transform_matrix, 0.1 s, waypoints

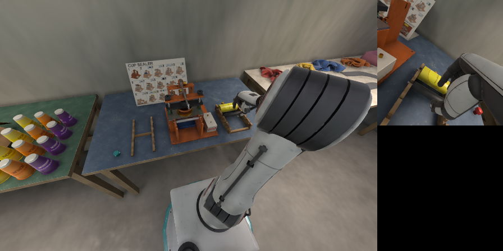R 512 -319 97, 24 1 -97, 97 -2 24, 24, tips 21 35 176, 22 98 178, 9 62 105, -14 57 94, -30 56 84. Base. Head -15 50. Camera 15 135 658, 62 -17 -77, -26 -97 0
matrix: 0.017 0.970 0.241 0.512 1.000 -0.021 0.011 -0.319 0.016 0.240 -0.971 0.097; gripper: 0.024; thumb: 0.021 0.035 0.176; index: 0.022 0.098 0.178; middle: 0.009 0.062 0.105; ring: -0.014 0.057 0.094; little: -0.030 0.056 0.084
base: 0.000 0.000 0.000
head: -0.261 0.874

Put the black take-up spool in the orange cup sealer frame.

matrix: 0.018 0.971 0.239 0.516 1.000 -0.020 0.004 -0.320 0.009 0.238 -0.971 0.085; index: 0.021 0.098 0.178; ring: -0.014 0.057 0.093; little: -0.029 0.055 0.083
head: -0.259 0.873
